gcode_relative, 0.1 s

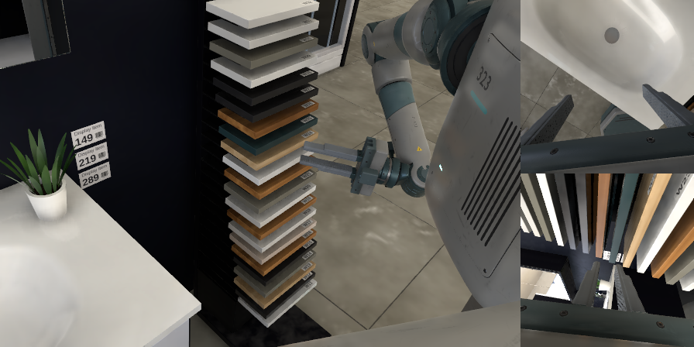R 229 -427 780, 98 -19 5, 5 -3 -100, 28. L 713 118 960, 0 0 -100, 0 -100 0, 128. Camera 413 390 1343, -8 -79 -61, -99 2 10

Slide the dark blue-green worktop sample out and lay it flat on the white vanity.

T1 G91 G1 X-1.6 Y-6.6 Z-1.4 A0.3 B0.3 C-4.1 S27.8
